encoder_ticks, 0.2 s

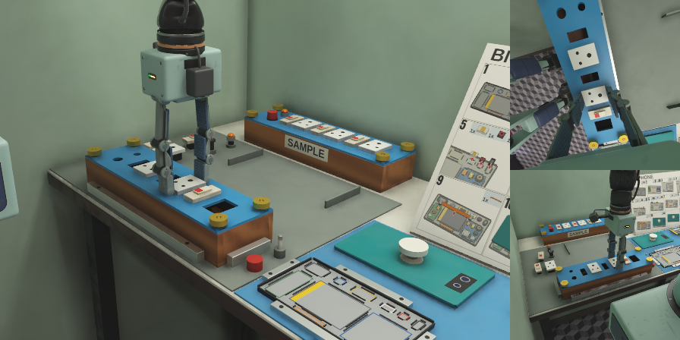R joints -26 29 -29 134 36 25 56, 373 -1 879, 0 1 -100, 100 0 0, 51. Torso joints 392. Base. Camera -69 -619 1200, 64 67 -38, 73 -68 2
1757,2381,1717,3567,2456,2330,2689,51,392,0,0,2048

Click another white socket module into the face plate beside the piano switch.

1752,2377,1712,3567,2451,2334,2694,66,392,0,0,2048
